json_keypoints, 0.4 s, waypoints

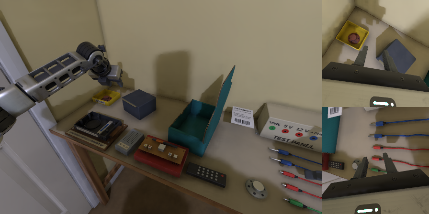R 474 -234 80, 44 40 -81, 34 -90 -27, 42. L 564 481 140, 58 20 -79, 31 -95 -1, 42. Base. Head 26 36. Camera 118 38 445, 73 36 -59, 44 -90 0
{"right": {"points": [421.8, -282.5, 176.8, 463.8, -206.4, 88.4, 484.6, -262.3, 71.9]}, "left": {"points": [494.9, 456.7, 234.9, 574.1, 451.2, 139.8, 554.7, 509.9, 140.4]}, "base": [0.0, 0.0, 0.000], "head": [0.455, 0.628]}

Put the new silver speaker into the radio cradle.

{"right": {"points": [427.0, -295.1, 179.3, 468.3, -217.5, 91.9, 489.3, -273.0, 74.5]}, "left": {"points": [463.6, 375.6, 268.0, 544.2, 357.9, 175.6, 534.5, 419.0, 176.1]}, "base": [-0.2, 0.0, 0.000]}
